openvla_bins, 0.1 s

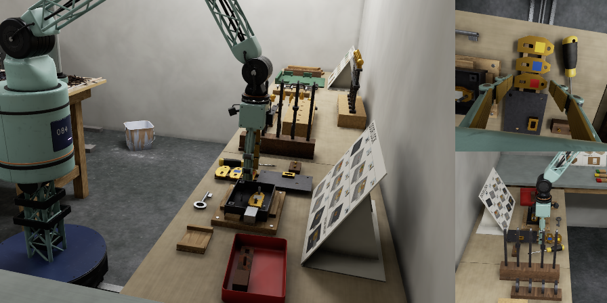R 79 62 1435, -4 93 36, 23 -34 91, 103. Base. Camera 1362, 4 -93 -35

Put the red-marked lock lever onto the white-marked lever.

128 128 128 128 127 128 114 128 128 128
